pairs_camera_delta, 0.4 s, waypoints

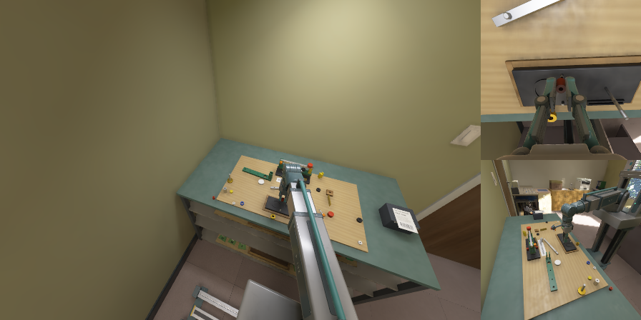R 240 217 904, 1 73 68, 93 24 -27, 14. Base. Camera 844, 0 -73 -69

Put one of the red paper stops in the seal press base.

position x=+3 y=+6 z=+10 grip=-14 | base forward=+0 left=+0 turn_left=+0.0
